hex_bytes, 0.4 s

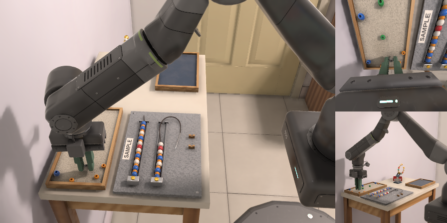R -196 609 505, 0 100 0, 100 0 4, 13. Base. Camera 637, 0 66 75, 100 0 0

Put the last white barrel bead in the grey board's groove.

A9EACA74D800800800EB4800800800
